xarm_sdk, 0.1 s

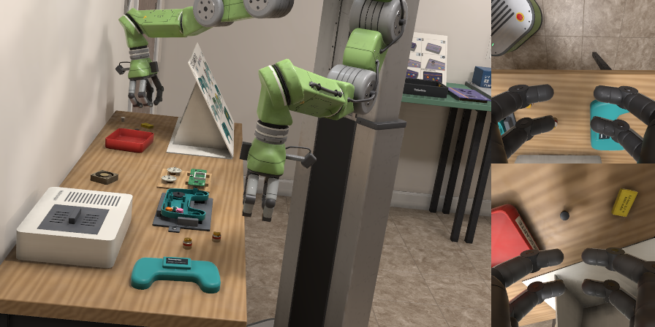R 185 -554 888, -15 22 -97, -86 -52 1, 16, tips 18 -16 130, 18 16 131, -18 16 131, -18 -16 130. L 428 302 905, 5 -5 -100, 61 80 0, 38, tips 18 27 131, 18 -27 130, -18 -27 130, -18 27 130. Base. Camera 1200 1224 1380, -59 -75 -30, -80 59 11
right.set_servo_cartesian([184.9, -554.0, 887.7, 179.2, 15.2, -59.0])
right.set_gripper_position(111)
right.move_thumb(18.4, -16.2, 130.5)
right.move_index(18.4, 16.3, 130.6)
right.move_middle(-18.4, 16.4, 130.7)
right.move_ring(-18.4, -16.5, 130.4)
left.set_servo_cartesian([428.1, 301.9, 905.1, -179.8, 4.0, 142.8])
left.set_gripper_position(253)
left.move_thumb(18.4, 26.9, 130.7)
left.move_index(18.4, -26.7, 130.4)
left.move_middle(-18.4, -26.7, 130.4)
left.move_ring(-18.4, 26.7, 130.4)
base.move(0.0, 0.0, 0.0)

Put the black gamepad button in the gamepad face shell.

right.set_servo_cartesian([190.8, -562.7, 870.2, 179.9, 12.2, -46.9])
right.set_gripper_position(110)
right.move_thumb(18.4, -16.3, 130.5)
right.move_index(18.4, 15.4, 130.5)
right.move_middle(-18.4, 16.2, 130.6)
right.move_ring(-18.4, -17.0, 130.4)
left.set_servo_cartesian([429.4, 304.8, 903.8, -179.7, 3.8, 144.0])
left.set_gripper_position(254)
left.move_thumb(18.4, 26.7, 130.6)
left.move_index(18.4, -26.9, 130.5)
left.move_middle(-18.4, -26.9, 130.5)
left.move_ring(-18.4, 26.9, 130.5)
base.move(0.1, 0.0, 0.0)
